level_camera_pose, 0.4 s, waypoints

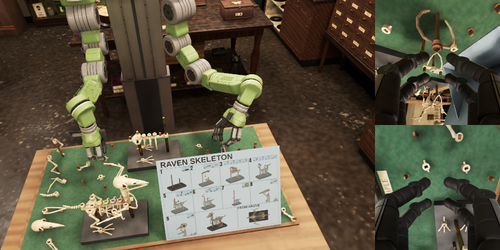R -395 846 736, -1 100 0, -11 0 99, 19, tips 18 -17 147, 18 17 147, -18 17 147, -18 -18 146. L 112 837 785, -43 84 -33, 61 0 -79, 24, tips 18 20 146, 18 -20 147, -18 -20 146, -18 20 146. Base. Camera 979, -3 69 73, 100 4 0
R401711434499600500489500599019t500500500i500500500m500500500r500500500 L528709446457584467561500421024t500500500i500500500m500500500r500500500 B500500500

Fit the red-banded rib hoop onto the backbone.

R401711434499600500489500599018t500501499 L528714446457584467561500421024i500499500
